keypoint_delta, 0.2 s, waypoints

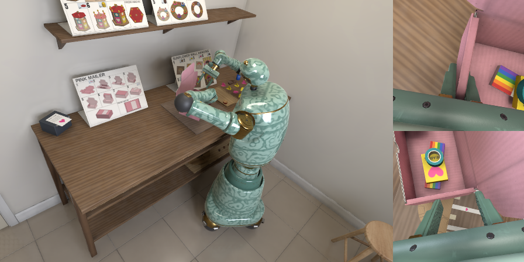R 153 791 1458, -43 83 -36, -88 -29 38, 56. L 70 885 1229, -50 84 22, 39 -1 92, 9. Base. Camera 1819, 9 64 77, 99 -13 0

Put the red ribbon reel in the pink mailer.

R561536631430456469451421476 L499499499498502492505502509 B500500500
